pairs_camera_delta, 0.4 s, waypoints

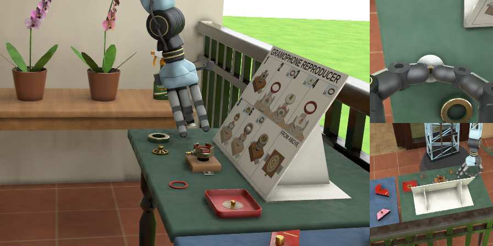R 12 -5 1588, 23 94 26, 12 24 -96, 2, tips 0 -15 158, 30 115 165, 0 11 161, -30 115 165. Camera 453, 5 -96 -26

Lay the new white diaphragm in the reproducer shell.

position x=+13 y=-4 z=-90 rotation rx=+0.1 ry=-0.7 rz=+0.1 grip=-2 thumb thumb_x=+0 thumb_y=+1 thumb_z=-1 index index_x=+0 index_y=-2 index_z=+0 middle middle_x=+0 middle_y=-2 middle_z=-2 ring ring_x=+0 ring_y=-2 ring_z=+0
